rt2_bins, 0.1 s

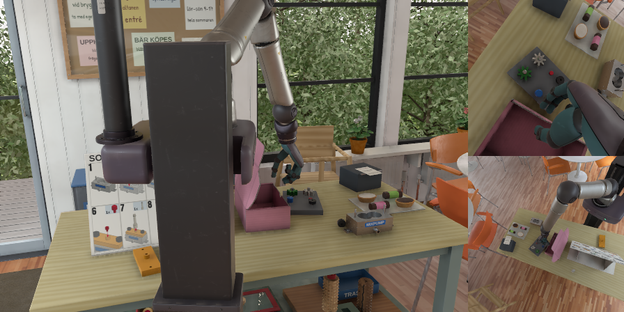R 508 -179 122, 0 50 -87, 23 -84 -48, 30, tips 15 24 124, 23 69 125, 6 69 125, -10 40 66, -21 39 60. Base. Camera -823 -139 589, 96 8 -28, 8 -100 -2

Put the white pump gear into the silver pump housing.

0 127 130 122 128 128 128 176 128 128 128 128 128 128 128 128 128 128 128 128 128 128 128 128 128 128
